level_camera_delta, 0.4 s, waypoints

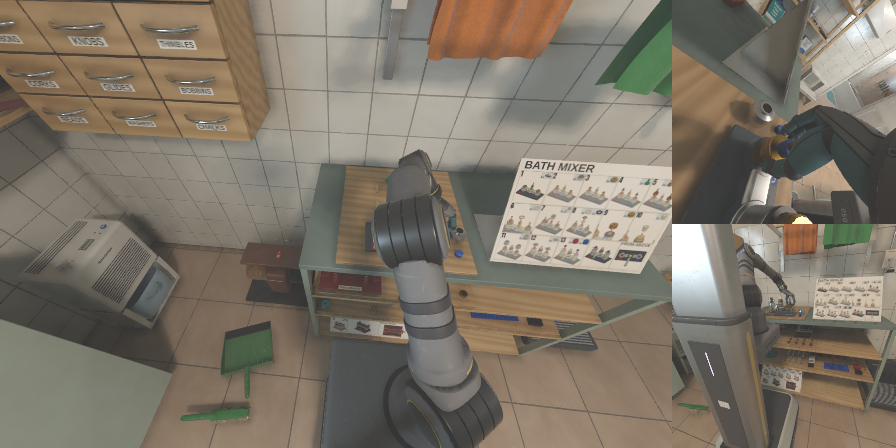R 290 553 449, 0 100 0, 92 0 -39, 34, tips 14 15 105, 18 60 105, 3 61 105. Base. Camera 1405, 0 77 63, 100 0 0

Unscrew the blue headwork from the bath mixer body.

R499499500500389500485t500529491i499485496m501492497 B500500500
